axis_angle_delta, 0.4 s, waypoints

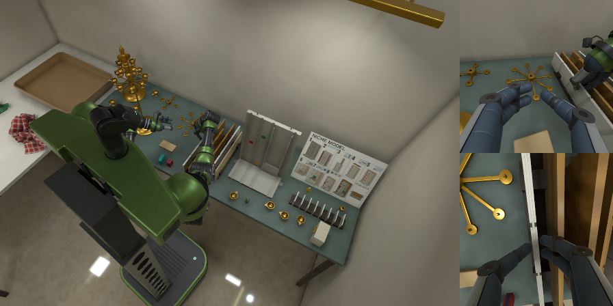R 598 168 881, 2 -6 -100, 17 -98 6, 12, tips 0 -15 145, 12 14 146, -12 14 146. L 518 337 973, 85 -14 -51, -14 -99 2, 13, tips 0 15 146, 12 -14 146, -12 -14 146. Base. Camera -175 -521 2276, 47 30 -83, 61 -79 6

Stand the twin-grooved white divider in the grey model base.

right position: -0.1 -0.1 -1.0; rotation: 0.85 0.53 0.03 0.7; gripper: 0.9; thumb: 0.0 0.5 0.0; index: 0.0 -0.3 0.1; middle: 0.0 -0.2 0.1
left position: 0.1 0.0 0.0; gripper: 1.3; thumb: 0.0 0.0 0.0; index: 0.0 0.0 0.0; middle: 0.0 0.0 0.0
base: 0.0 0.0 0.0
